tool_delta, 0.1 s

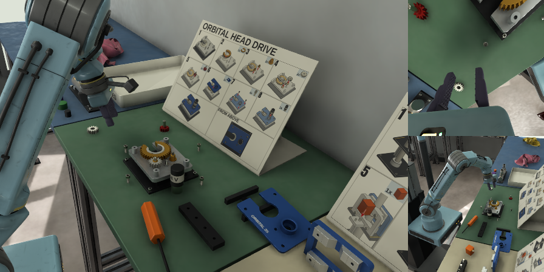R -213 462 815, 28 96 0, 2 -1 -100, 39. Base. Camera 542, 3 52 85, 100 -5 0

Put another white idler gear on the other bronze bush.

R480475497514506461500 B500500500
